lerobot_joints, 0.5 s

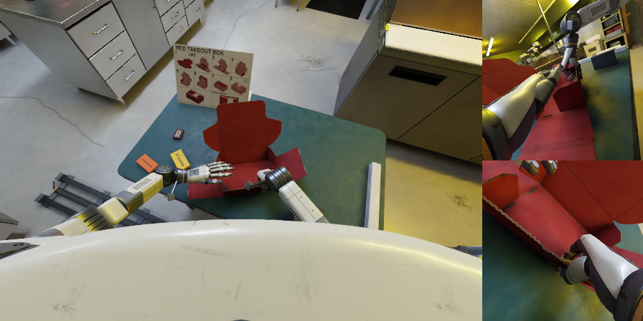R joints -2 13 -31 93 3 -65 20, 390 -98 774, -26 -5 -96, 94 23 -27, 0, tips 15 36 123, 17 50 124, 5 50 124, -13 47 121, -28 49 109. L joints 17 30 -50 56 135 -60 -109, 402 105 795, -10 -63 -77, -29 76 -58, 28, tips 55 -104 75, 27 -140 101, 4 -153 102, -18 -145 97, -40 -122 85. Torso joints 870. Base. Head 0 62. Camera 114 0 1562, 47 0 -88, 0 -100 0
{"right_j1.pos": -2.0, "right_j2.pos": 12.7, "right_j3.pos": -31.4, "right_j4.pos": 93.5, "right_j5.pos": 3.3, "right_j6.pos": -64.6, "right_j7.pos": 19.5, "right_grip.pos": 0, "right_thumb_x.pos": 14.9, "right_thumb_y.pos": 36.4, "right_thumb_z.pos": 122.9, "right_index_x.pos": 17.3, "right_index_y.pos": 49.9, "right_index_z.pos": 123.9, "right_middle_x.pos": 4.8, "right_middle_y.pos": 49.6, "right_middle_z.pos": 123.6, "right_ring_x.pos": -12.5, "right_ring_y.pos": 46.7, "right_ring_z.pos": 121.0, "right_little_x.pos": -27.9, "right_little_y.pos": 49.0, "right_little_z.pos": 109.0, "left_j1.pos": 17.2, "left_j2.pos": 30.0, "left_j3.pos": -50.2, "left_j4.pos": 56.5, "left_j5.pos": 134.7, "left_j6.pos": -60.3, "left_j7.pos": -108.8, "left_grip.pos": 29, "left_thumb_x.pos": 55.5, "left_thumb_y.pos": -103.6, "left_thumb_z.pos": 74.7, "left_index_x.pos": 26.9, "left_index_y.pos": -140.4, "left_index_z.pos": 100.9, "left_middle_x.pos": 4.5, "left_middle_y.pos": -153.2, "left_middle_z.pos": 101.7, "left_ring_x.pos": -17.7, "left_ring_y.pos": -145.1, "left_ring_z.pos": 97.2, "left_little_x.pos": -40.4, "left_little_y.pos": -122.4, "left_little_z.pos": 85.3, "t1.pos": 870.1, "forward.pos": 0.0, "left.pos": 0.0, "turn_left.pos": 0.0, "pan.pos": -0.1, "tilt.pos": 62.0}

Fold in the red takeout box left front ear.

{"right_j1.pos": -2.0, "right_j2.pos": 12.6, "right_j3.pos": -31.4, "right_j4.pos": 92.8, "right_j5.pos": 3.4, "right_j6.pos": -64.5, "right_j7.pos": 19.5, "right_grip.pos": 0, "right_thumb_x.pos": 16.3, "right_thumb_y.pos": 59.3, "right_thumb_z.pos": 113.7, "right_index_x.pos": 20.0, "right_index_y.pos": 36.0, "right_index_z.pos": 117.2, "right_middle_x.pos": 4.9, "right_middle_y.pos": 44.1, "right_middle_z.pos": 120.9, "right_ring_x.pos": -12.0, "right_ring_y.pos": 44.5, "right_ring_z.pos": 119.9, "right_little_x.pos": -27.9, "right_little_y.pos": 49.6, "right_little_z.pos": 109.0, "left_j1.pos": 22.8, "left_j2.pos": 19.8, "left_j3.pos": -47.1, "left_j4.pos": 41.8, "left_j5.pos": 136.8, "left_j6.pos": -58.7, "left_j7.pos": -102.7, "left_grip.pos": 29, "left_thumb_x.pos": 56.0, "left_thumb_y.pos": -103.8, "left_thumb_z.pos": 75.1, "left_index_x.pos": 27.2, "left_index_y.pos": -142.7, "left_index_z.pos": 97.5, "left_middle_x.pos": 4.5, "left_middle_y.pos": -153.3, "left_middle_z.pos": 101.7, "left_ring_x.pos": -17.8, "left_ring_y.pos": -145.5, "left_ring_z.pos": 96.9, "left_little_x.pos": -40.0, "left_little_y.pos": -122.5, "left_little_z.pos": 85.3, "t1.pos": 869.9, "forward.pos": 0.0, "left.pos": 0.1, "turn_left.pos": 0.0, "pan.pos": -0.1, "tilt.pos": 62.0}
